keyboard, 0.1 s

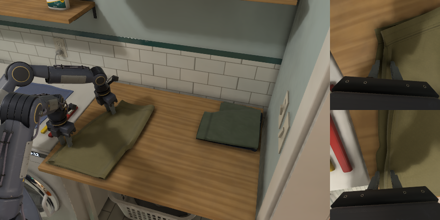R -444 905 867, 0 100 0, 92 0 -38, 30. L -279 903 1090, 12 99 12, 75 0 -67, 30. Base. Camera 927, 0 64 77, 100 1 0

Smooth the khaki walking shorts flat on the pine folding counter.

R> a1 x3 L> a1 x3
